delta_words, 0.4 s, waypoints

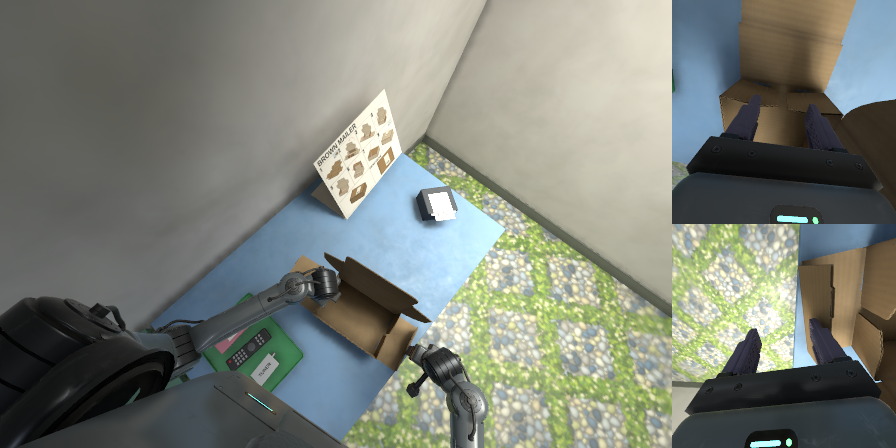R 267 906 -104, 5 100 -3, -83 6 56, 68. L -29 888 97, 1 100 1, 56 -1 83, 63. Base. Camera 1775, 0 93 36, 100 0 0

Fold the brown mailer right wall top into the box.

R left 5 down 4 away 1 tipaway 0 open 1 L left 7 down 14 near 3 tipleft 1 open 4 B500500500
